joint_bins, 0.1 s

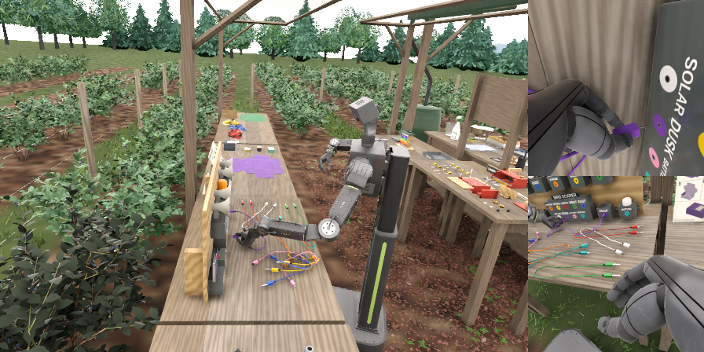R joints 102 118 -111 114 132 -72 -13, 269 -377 1022, -36 66 -66, 93 33 -17, 21, tips 12 23 105, 18 56 105, 3 57 105, -10 57 102, -23 58 92. L joints 16 39 -12 77 61 -49 142, 607 357 845, 87 -46 -16, 9 -15 98, 2, tips 15 -29 105, 13 -48 106, 6 -38 53, -8 -36 47, -18 -35 43. Torso joints 761. Base. Camera 108 1770 1739, 24 -90 -35, -96 -28 5

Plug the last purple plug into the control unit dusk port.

128 128 128 128 128 128 128 67 128 128 128 128 128 128 128 128 128 128 128 128 128 128 128 128 128 128 128 127 128 129 0 128 130 129 128 126 129 128 128 128 128 128 128 128 128 128 128 128 128 128
